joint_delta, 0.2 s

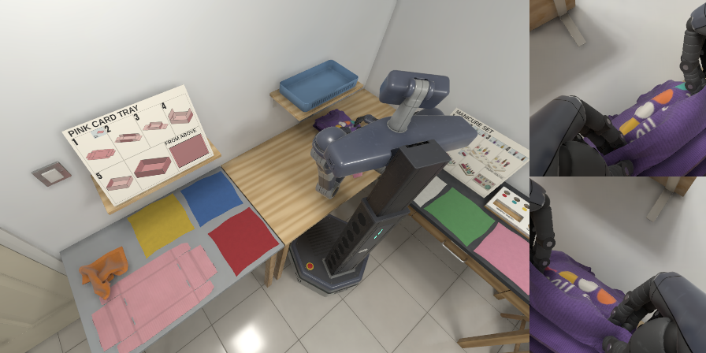R joints 2 16 47 78 -119 86 96, 508 -273 65, 42 43 -80, 68 44 59, 4, tips 17 40 123, 21 59 125, 4 59 125, -13 53 122, -28 54 109. L joints -74 19 16 71 104 58 -92, 467 -150 65, 59 -9 -80, -81 -6 -58, 3, tips 17 -40 123, 21 -58 126, 4 -58 125, -13 -54 122, -28 -55 109. Torso joints 582. Base. Camera -489 648 1225, 55 -18 -81, -28 -96 2

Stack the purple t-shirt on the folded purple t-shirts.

R500500500499499500500496t500511495i499490496m500496498r500500500l500500500 L500499500501500500500497t500487495i499510497m500505498r500500500l500500500 B500500500
